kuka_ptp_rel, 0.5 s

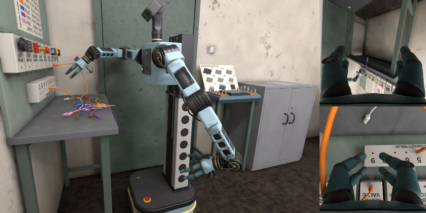R joints 120 77 -117 120 60 -56 -35, 559 -316 1004, 73 -1 -68, 1 100 1, 26, tips 18 -21 131, 19 21 131, -19 22 131, -19 -21 131. L joints -14 50 -118 42 66 98 -97, 2 365 605, 64 -67 -39, 68 72 -12, 112, tips 19 66 131, 19 -66 131, -19 -66 131, -19 66 131. Torso joints 641. Base. Camera 420 1070 1101, -34 -91 -24, -94 34 2

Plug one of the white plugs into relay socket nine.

R: PTP_REL {A1 0.10, A2 -0.02, A3 0.13, A4 -0.05, A5 0.44, A6 -0.37, A7 -0.32}
R: GRIP(25.8)
L: PTP_REL {A1 -0.06, A2 -0.08, A3 0.02, A4 -0.15, A5 0.03, A6 0.06, A7 0.03}
